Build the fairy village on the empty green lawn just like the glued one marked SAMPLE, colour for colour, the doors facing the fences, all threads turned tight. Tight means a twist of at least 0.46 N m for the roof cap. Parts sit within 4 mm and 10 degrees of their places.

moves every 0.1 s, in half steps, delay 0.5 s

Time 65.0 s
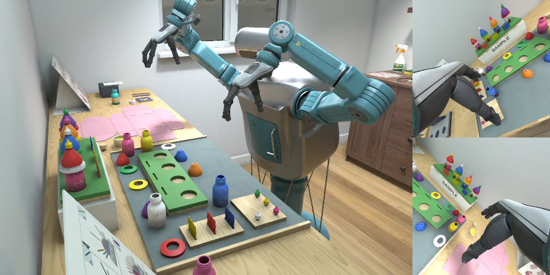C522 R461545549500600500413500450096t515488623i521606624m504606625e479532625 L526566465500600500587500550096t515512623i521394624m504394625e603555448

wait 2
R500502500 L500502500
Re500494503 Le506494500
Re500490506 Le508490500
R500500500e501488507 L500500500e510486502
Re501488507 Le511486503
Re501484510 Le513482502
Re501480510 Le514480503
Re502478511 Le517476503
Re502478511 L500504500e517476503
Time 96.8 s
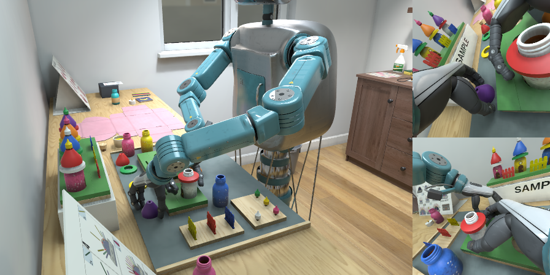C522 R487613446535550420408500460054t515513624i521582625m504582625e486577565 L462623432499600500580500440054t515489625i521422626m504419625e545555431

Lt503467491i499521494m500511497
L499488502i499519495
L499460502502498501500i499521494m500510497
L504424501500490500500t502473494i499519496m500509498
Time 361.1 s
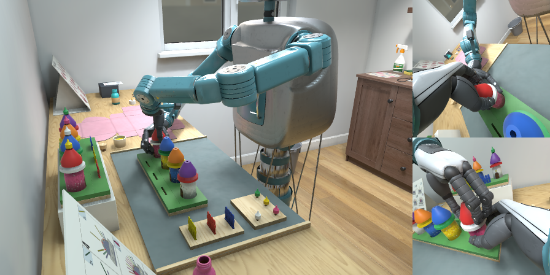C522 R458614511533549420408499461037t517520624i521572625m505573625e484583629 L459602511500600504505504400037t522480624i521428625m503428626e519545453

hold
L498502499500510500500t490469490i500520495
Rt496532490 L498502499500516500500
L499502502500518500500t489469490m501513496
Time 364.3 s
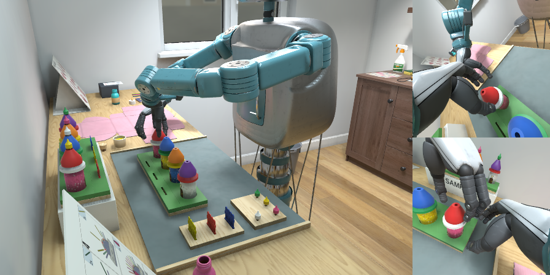C522 R452606526511595471408499461062t515508624i521586625m504585625e468566623 L459591509500600504519504402060t516491625i521416625m504416625e522539448

L504512415504462495500
L506514416503462497500
L507514414503460497500e551498467
L512514415505460497500e549496470
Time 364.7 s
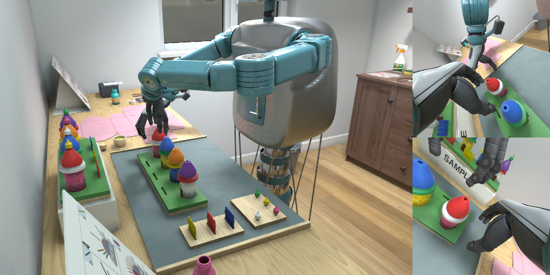C522 R452606526500600498408499462062t515508624i521586625m504585625e465563610 L460587493501600507543506410060t516491625i521416625m504416625e531536438

L513512417504462498500e549496473
L515516418504462498500e552500476
L518514421504462498500e553500477
L520514420506460500500e552500479
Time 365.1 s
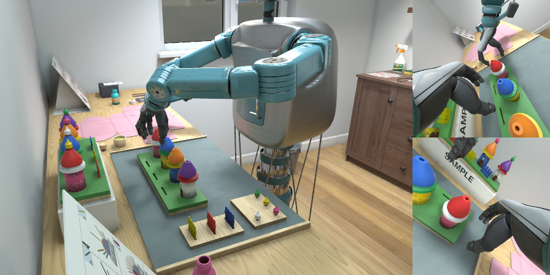C522 R452606526499600499408499461062t515508624i521586625m504585625e465563610 L461590475502599510566507425060t516491625i521416625m504416625e542537430

L525512421506462500500
L526512423506462500500
L529514425506462500500
L532514425506460500500
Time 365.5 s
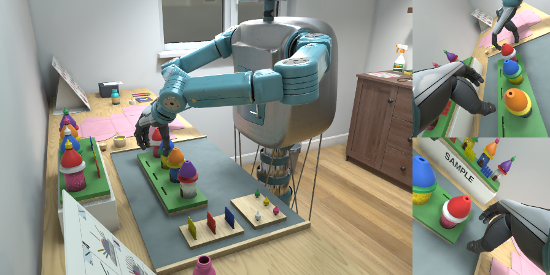C522 R452606526499600499408499461062t515508624i521586625m504585625e465563610 L464593458500599514584508447060t516491625i521416625m504416625e553536425

L537514426504460501500
L538514427504462501500
L540514429504462501500e549490495
L540512429504460501500
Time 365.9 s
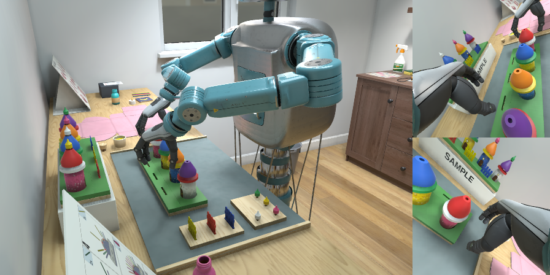C522 R452606526499600499408499461062t515508624i521586625m504585625e465563610 L469595442495598518596509473060t516491625i521416625m504416625e564537421

L541512430504460501500
L541514430504462501500
L540516431503464503500
L536522439503466503500
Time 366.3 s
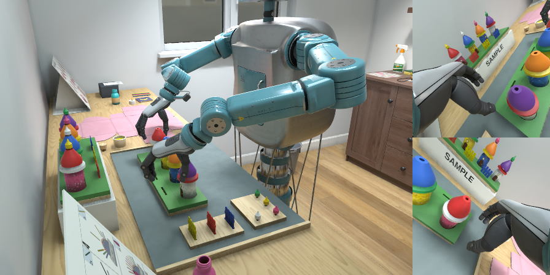C522 R452606526499600499408499461062t515508624i521586625m504585625e465563610 L477598427490598519599510501060t516491625i521416625m504416625e575536420

L525532458503476503500
L511538478502488501500
L502528491
hold
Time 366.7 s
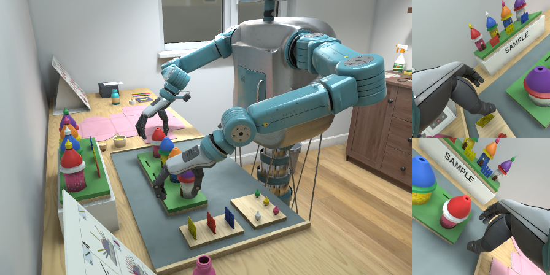C522 R452606526500600499408499461062t515508624i521586625m504585625e465563610 L485601412483597519595511529060t516491625i521416625m504416625e584535420

hold
hold
hold
L504500501500498500500t499496500i500503500m500503500
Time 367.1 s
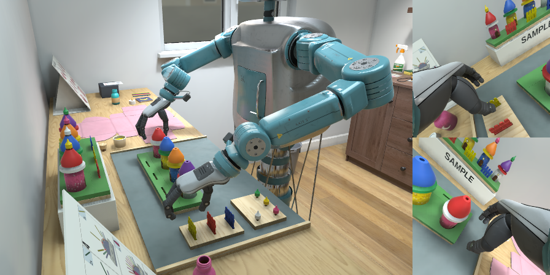C522 R452606526500600499408499461062t515508624i521586625m504585625e465563610 L488607406480596518591512540060t516491625i521416625m504416625e585537420

L509498502t499490500i500508500m500508500
L510498503500496500500t500487500i500512500m500512500
L509500502t500489500i500512500m500512500
L506514502t500489500i500512500m500512500
L503528500t500490500i500506500m500510500
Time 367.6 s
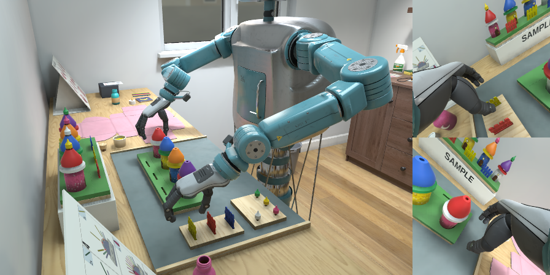C522 R452606526499600499408499461062t515508624i521586625m504585625e465563610 L488608406480596518591512540059t515490625i521416625m504416625e586537420

L500534500t500496500i500506500m500505500
L500532500t500498500i500502500m499500500
L500526500t500494498i500506499m500502499
L502522501t500498500i500502500m500502500
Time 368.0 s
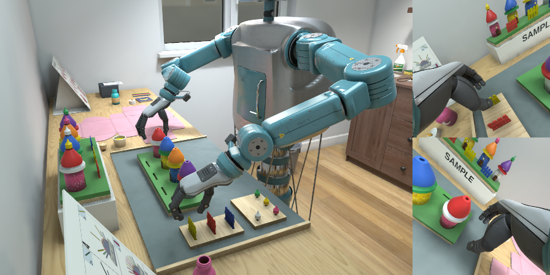C522 R452606526499600499408499461062t515508624i521586625m504585625e465563610 L490608407479596517590512542031t515476625i521431626m504431625e587537420

L500514500t500496499i500503499m500502500
Lt501491497i500506498m500503499
Lt500501500i500499500m500500501
Lm500499500
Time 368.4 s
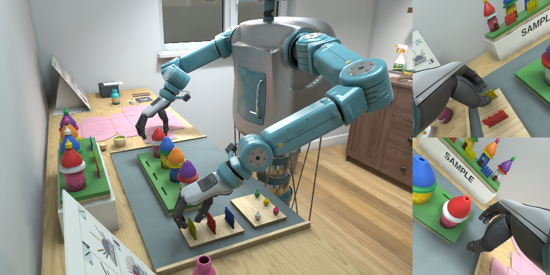C522 R452606526499600499408499461062t515508624i521586625m504585625e465563610 L490615407480596517590512541019t515470624i521437625m504436625e585539420

hold
hold
hold
hold
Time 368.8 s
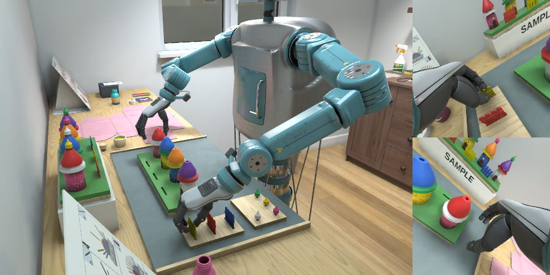C522 R452606526499600499408499461062t515508624i521586625m504585625e465563610 L490616407479596517590512542009t516464623i521441624m504439625e585539420

hold
Lt500496500i500504500m500504500
hold
Lt500496500i500504500m500504500
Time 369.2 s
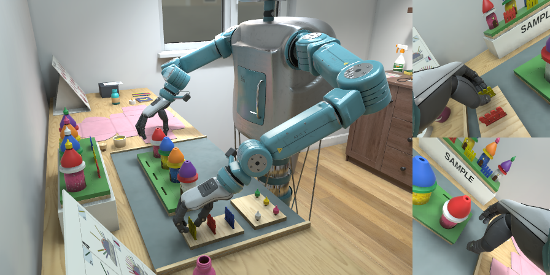C522 R452606526499600499408499461062t515508624i521586625m504585625e465563610 L490616407480596517590512542017t515469624i521438625m504437625e585539420

Lt500496500i500504500m500504500
Li500504500m500504500
Lt500496500i500505500m500504500
Lt500496500i500505500m500504500
Lt499500500i500505500m500504500
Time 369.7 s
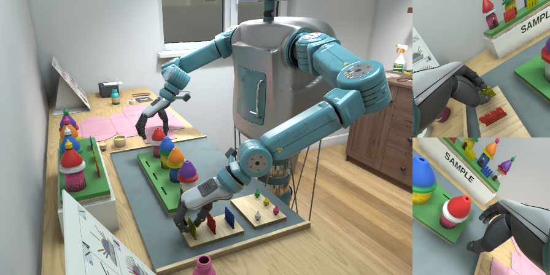C522 R452606526499600499408499461062t515508624i521586625m504585625e465563610 L490616407480596517590512542009t515465624i521441625m504441625e585539420

Lt500499500i500502500m500500499
Lt501486495i499508496m500503498
Lt503473488i498515492m500506496
Lt504468484i498519490m501509496
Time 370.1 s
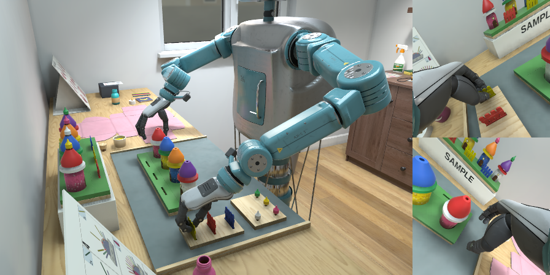C522 R452606526499600499408499461062t515508624i521586625m504585625e465563610 L490616407479596517590512542002t515462625i521446626m504445625e585539420

R494502513503500500500 L500484500i500520490m501509495
R487506534 L499458502t505472486
R484506544 L483446517m500510495
R485506542501498498500 L458456543t504472486e481488497
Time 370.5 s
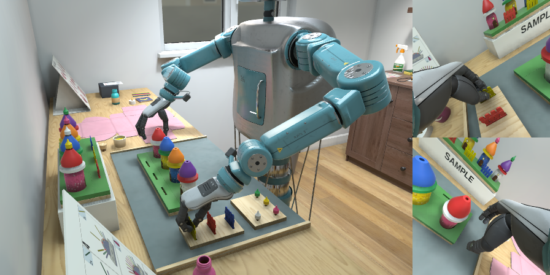C522 R452606526499600499408499461062t515508624i521586625m504585625e465563610 L490616407480596517590512542000t515461624i520447625m504446625e585539420

R489504528 L438474563e457496498
R494502513 L429488571
L430494577
L431496581500502500500
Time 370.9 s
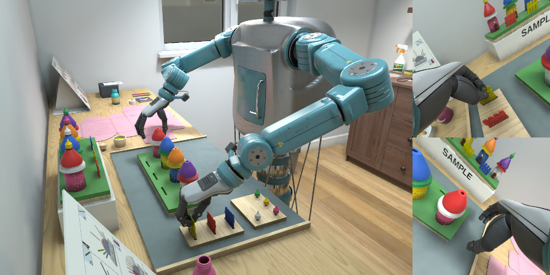C522 R450607532499600500408499461062t515508624i521586625m504585625e465562615 L489610408479596517590512542000t515460623i519447625m504446624e586538420

L437496586
L446498591
L458498596e447514513
L467496598e449512514
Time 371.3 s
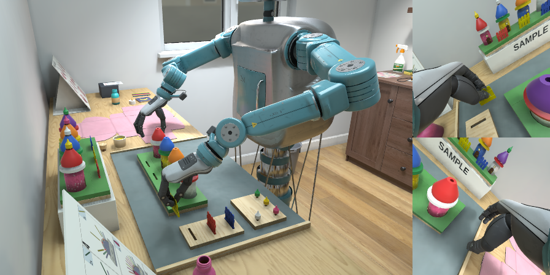C522 R449607536500600500408500460062t515508624i521586625m504585625e465562619 L476606422480596517590512541000t515460624i519447625m504447624e576538420

L477496601499502502500e453514515
L483496604e453518518
L487498602e452518520
L489498596
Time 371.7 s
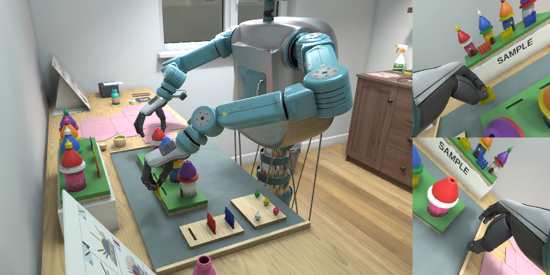C522 R449607536500600501408500460062t515508624i521586625m504585625e465562619 L464605441480596517591511541000t515460624i519447625m504447624e564542422

L492510572
L495524540503502500500
L500528516
hold
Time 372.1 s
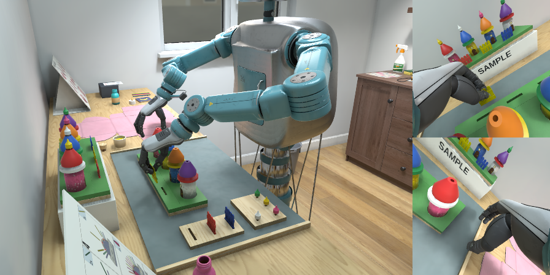C522 R449607536500600501408500460062t515508624i521586625m504585625e465562619 L460605462479596517591512540000t515460623i519447625m504447624e553545426

L502504501
hold
hold
L500502500500500503500
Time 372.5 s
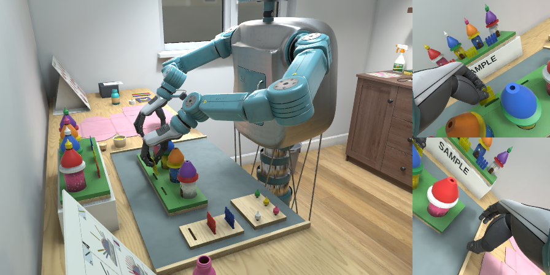C522 R449607536500600501408500460062t515508624i521586625m504585625e465562619 L459608472480596518591512540000t515460623i519447625m504447624e548550429

L503502500505500510500t503472486i500521489
L506504500509500518500
L507506498510500519500
L504506498509500518500
L503506500
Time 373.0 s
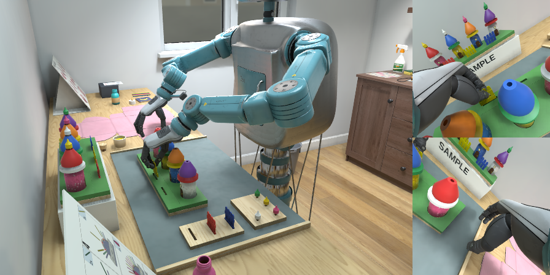C522 R449607536500600500408500460062t515508624i521586625m504585625e465562619 L459609472479596518591512539000t515460623i519447625m504447624e548550429

L500506500
L496502499
hold
L496500499
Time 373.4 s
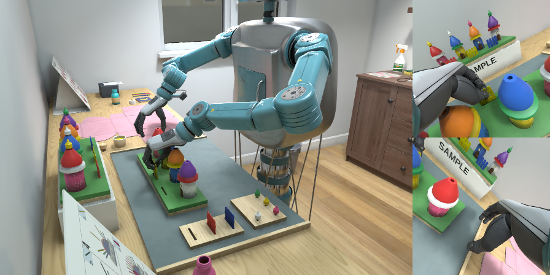C522 R449607536500600500408500460062t515508624i521586625m504585625e465562619 L460610473468592524589521540000t515460624i521448625m504447624e554554428

L497500497
hold
L501502498
L503502497
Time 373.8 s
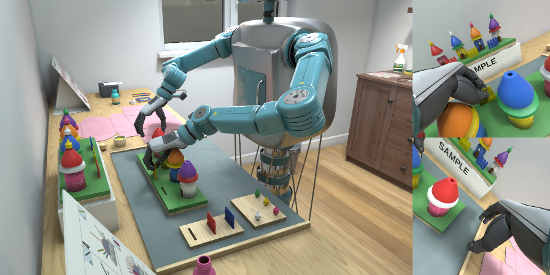C522 R449607536500600500408500461062t515508624i521586625m504585625e465562619 L459610472466591524589522541000t515460624i521448625m504447624e555555428

L504504495
L501504498496500499500
L500506503493500496500
L499508504491500495500
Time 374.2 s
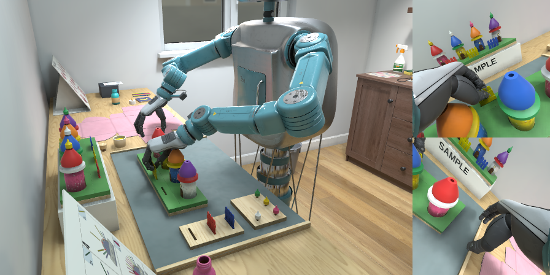C522 R449607536500600500408500460062t515508624i521586625m504585625e465562619 L459610472466591525589522541000t515460624i521448625m504447624e555555428

L497508503493500496500e485496505
L497510503e489498504
L499512502
hold
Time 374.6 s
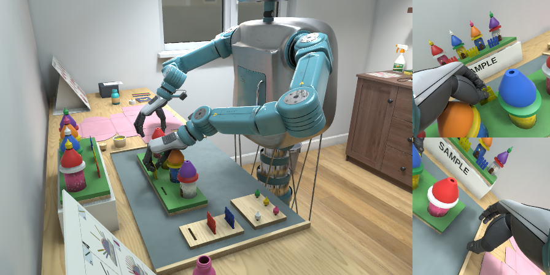C522 R449607536500600500408500460062t515508624i521586625m504585625e465562619 L460611472467592522589522540000t515460624i521448625m504447624e554555428

hold
hold
R501478493e494484492 Lt502478490i499515493m501507497
R506456481e487478478 L500500500t501492497i500505498m500502499
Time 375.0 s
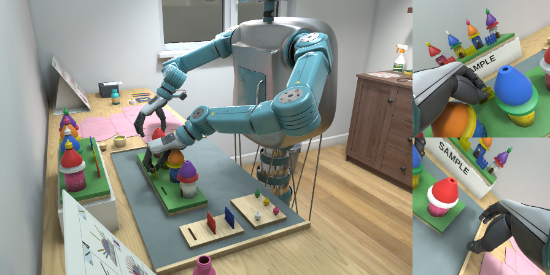C522 R449607536500600501408500460062t515508624i521586625m504585625e465562619 L459613472469593519589522539000t515460624i521448625m504447624e552555429

R518452455500500503500e486484449 Lt500501500i501500500m500499500
R525462430499500504500e489494423 Lt500501500i501499500m500499500
R531468414e495494407 Lt500501500i500499500m500498500
R533474412500500503500 L500498500t500502500i500498500m500498500
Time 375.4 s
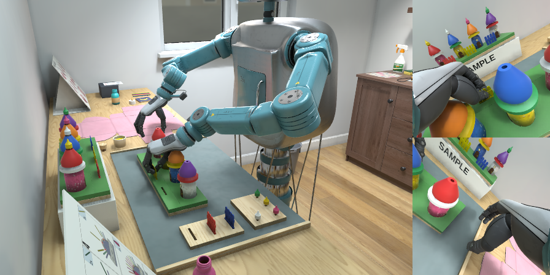C522 R449606535500600500408500461062t515508624i521586625m504585625e465561618 L459613472469593519589522539000t515460624i520447625m504447625e552555429

R528492424 L500496500t500505500i500494500m500494500
R521514442499498502500 L500488500t500508500i500492500m500493500
R512530468 L500466500t500506500
R505536488499500502500 L501442496t500503500
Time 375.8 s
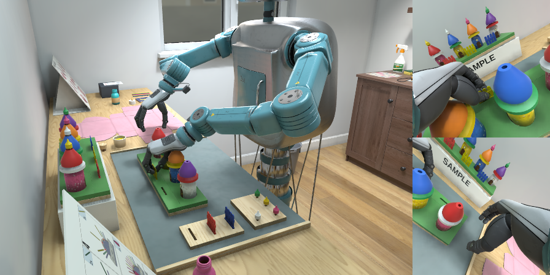C522 R454597522498600500408498460062t515508624i521586625m504585625e463558604 L459613472469593519589522539002t515462624i521445625m504445625e552555429

R501524498 L508430472498500499500
L515434445
R499502502 L522460419498500496500e550452472
L528488403500500494500e558460475
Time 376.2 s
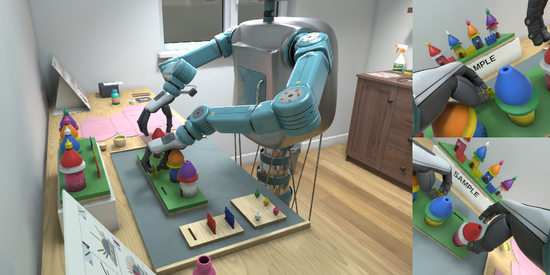C522 R458599510497600500408497460062t515508624i521586625m504585625e465560591 L459610472469593519589522539016t515469624i521438625m504438625e553554429

L532504394500498494500
L538506396500498494500
L549508402
L558508407500500494500
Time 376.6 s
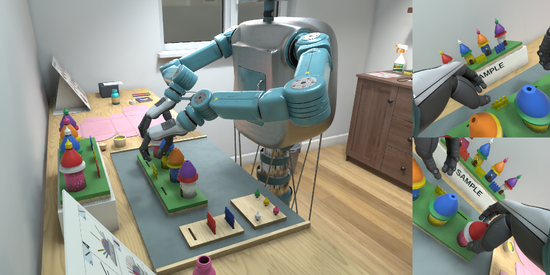C522 R458602510497600500408497460062t515508624i521586625m504585625e465562591 L462598462470594518590521539018t515470624i521437625m504437625e559545424

L568508414500498494500
L576506420500498494500
L582506428
L584506432498500496500
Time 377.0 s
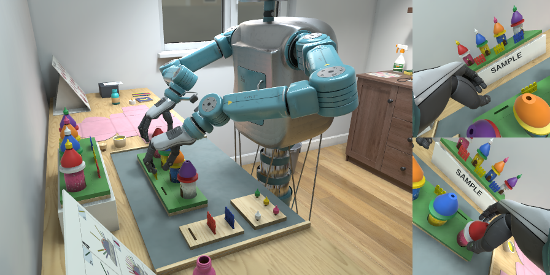C522 R458602510497600500408497460062t515508624i521586625m504585625e465562592 L470599441473595518590518540018t515470624i521437625m504437625e573540420

L583512436500498494500
L573516442
L551528459500500497500
L525536479
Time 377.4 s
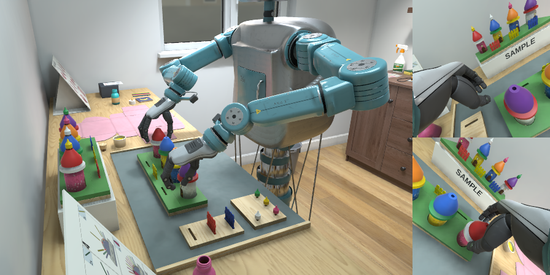C522 R458602510497600500408497460062t515508624i521586625m504585625e465562592 L484600426476596517590515541018t515470624i521437625m504437625e584537420

L508526494
hold
hold
hold
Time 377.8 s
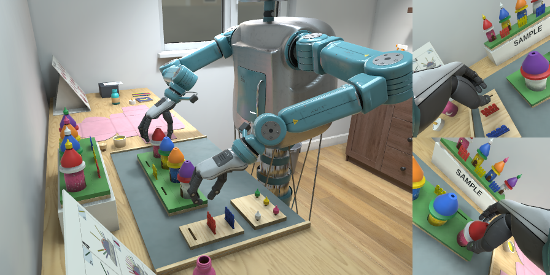C522 R458602510497600500408497460062t515508624i521586625m504585625e465562592 L501604413478596517590513541018t515470624i521437625m504437625e600534422

hold
hold
hold
hold
Rt500505500i500494500m500495500 L500520500t501498500i500502500m501500500
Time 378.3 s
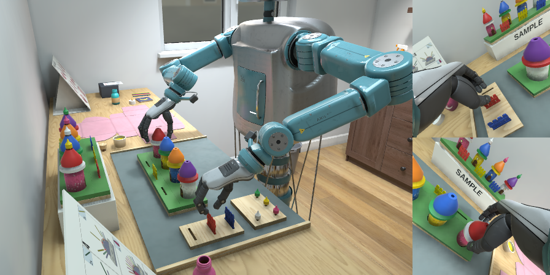C522 R458602510497600500408497460062t515508624i521586625m504585625e466562591 L502607412479596517590513541018t515470624i521437625m504437625e599535422

R500498500t500511500i500489500m500489500 L500540500t501495499i500504499m501501500
Rt500512500i500488500m500488500 L500546500501498498500t500500501i501500500m500500501
Rt500501500i500499500m500500501 L500538500i500499500
Rt500504499i500498500m500502500 L500522500500500500500
Rt501514498i500493499m500499499
Rt502524495i500485497m500493498 Lm500500499
hold
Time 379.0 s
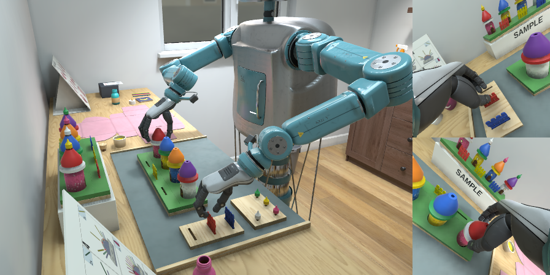C522 R458602510497600500408497460048t515515625i521578625m504578625e465562591 L502612412479596517590512541014t515467624i521439625m504438625e597536421

Rt502524494i499481496m500490498
Rt502524494m500490498
R500500500500494500500
R500500500500490500500t502525493
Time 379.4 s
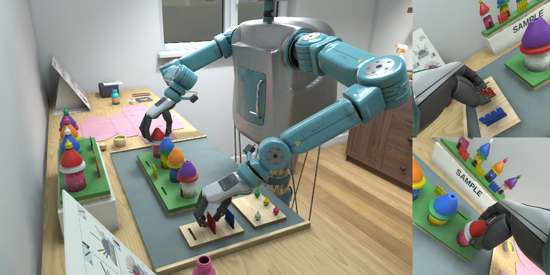C522 R458602510497600500408497460042t515519624i521576625m504576625e465561591 L502616412479596517590512542017t515469625i521438625m504437626e596537421

R500500500500484500500
R500500500500480500500t501524494i500483496m501492498
R500500500500480500500e492490519
R500500500498486499500t501523495i500484497m501493499
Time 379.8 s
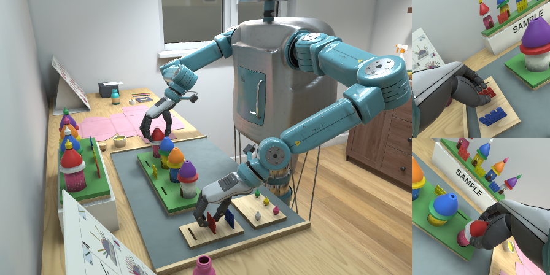C522 R458602510497600500409497459040t515519624i521574625m504574625e465561592 L502616412479596517590512542017t515470625i521438625m504437625e596537421

R498500499498492499500t501522495i499485497
Rt501521495i499486497
Rt501520496
Rt501519496i500487497m500494498
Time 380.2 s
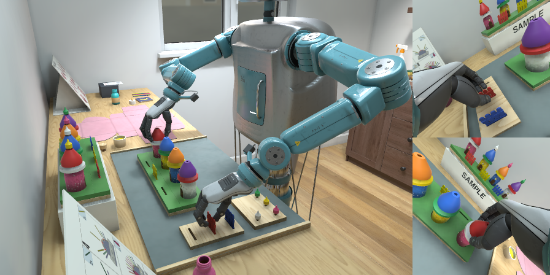C522 R458602510497600499415497448040t515519624i521574625m504574625e464560595 L502616412479596517590512542017t515470625i521438625m504437625e596537421

hold
Rt500510498i500494499m500497499 Lt500493499i500505500m500504500
Rt500501500i499500500m500500501
Rt500499500i499501500m500501500 Li500505500m500504500
Rt500499500i500502500m500502500 Lt500496500i500505500m500504500
Rt500499500i500502500m500503500 Lt500497500i500505500m500504500
Rt500498500i500503500m500503500 Lt500497500i500505500m500504500
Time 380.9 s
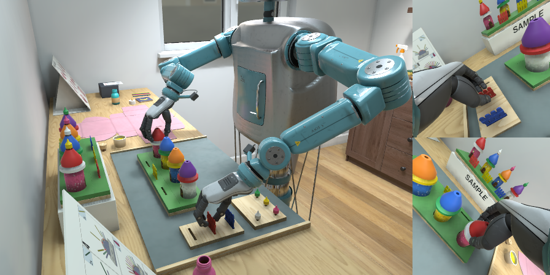C522 R458602510497600499417497445040t515519624i522574625m504574625e464560596 L502616412479596517590512542017t515469625i521438625m504437625e596537421

Rt500492500i500508500m500508500 Lt500501500i500501500m500505500
Lm500505500
Rt500495500 Lt501493498i500506498m500501499
Rt500499500 Lt502479492i499514494m501503497
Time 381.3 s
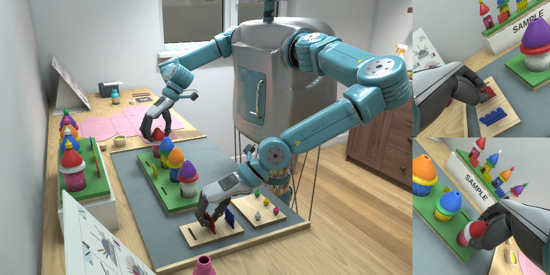C522 R458602510497600499417497445045t515516624i521576626m504576625e464560596 L502616412479596517590512542004t515462624i521444626m504443625e596537421

Lt504469486i498520491m501507495
Lt504469485i498521490m501509495
L500486500
R500498500 L497458500i497521489
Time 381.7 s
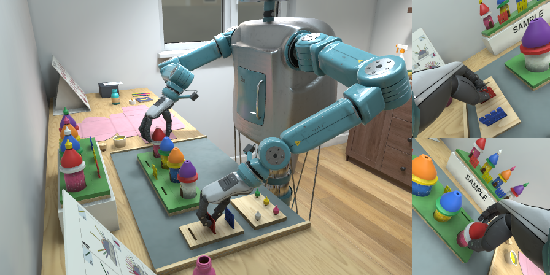C522 R458602510497600499417497445059t515509624i521583626m504583625e464560596 L502616412479596517590512542002t515464625i521446626m504447626e596537421

L476444513m500510495
L443456533e467494493
L415478551e431502489
L402490556
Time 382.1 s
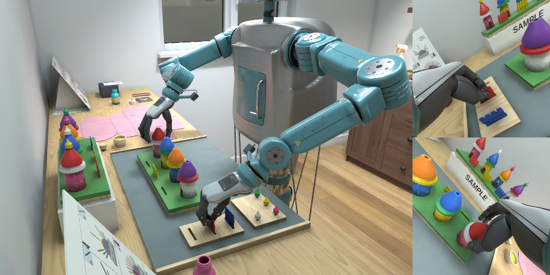C522 R458602510497600499417497445060t515509624i521584626m504584625e464560596 L502616412479596517590512542000t515460624i522448626m505446625e596537421

R500498500 L403496559
R500494500 L403496559500502500500
R500478500 L406498562
R500452503 L407498566
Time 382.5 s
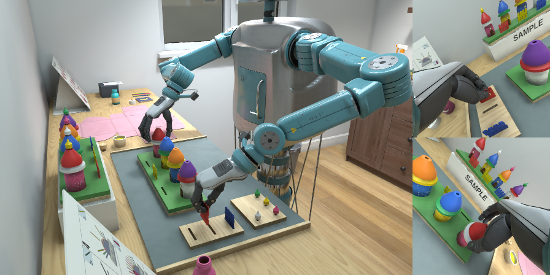C522 R458601510497600499417497445060t515509624i521584626m504584625e464560596 L494607416479596517590512542000t515459624i522448625m504446625e590536420

R496450517500490500500 L415498575
R488476542501476498500 L424496583e417514524
R481502560503466497500 L437498593e424514527
R478518566503462497500 L450496602e434514528
